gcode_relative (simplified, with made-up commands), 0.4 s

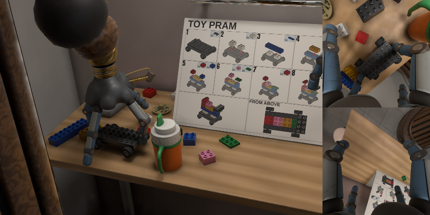R 603 -336 220, 0 0 -100, 0 100 0, 195, tips 0 -110 179, 109 0 179, 0 109 179, -109 0 179. L 434 227 46, 5 0 -100, 14 -99 0, 122, tips 0 74 179, 134 0 167, 0 -68 179, -134 0 167. Base. Camera -314 -594 716, 66 58 -48, 62 -78 -10

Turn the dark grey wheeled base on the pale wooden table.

T2 G91 G1 X-2.8 Y-2.0 Z-0.3 A0.0 B0.0 C12.7 S108.5
T2 M100 (thumb) 0.0 5.3 0.2
T2 M100 (index) 4.5 0.0 -2.6
T2 M100 (middle) 0.0 -6.8 1.4
T2 M100 (ring) -4.5 0.0 -2.6
